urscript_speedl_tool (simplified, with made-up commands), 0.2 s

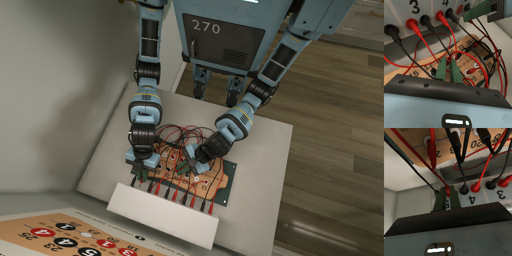R -224 723 54, -20 77 -61, 95 0 -31, 10. L -86 754 83, -71 60 -36, -45 0 89, 11. Base. Camera 836, -4 94 33, 100 5 0

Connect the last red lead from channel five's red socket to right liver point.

right: speedl(in_tool([-0.022, -0.002, 0.020, -0.02, 0.03, 0.02]), a=5)
right: rq_move(255)
left: speedl(in_tool([-0.024, -0.001, 0.020, 0.00, 0.00, 0.00]), a=5)
left: rq_move(255)
set_base([0.000, 0.000, 0.00])
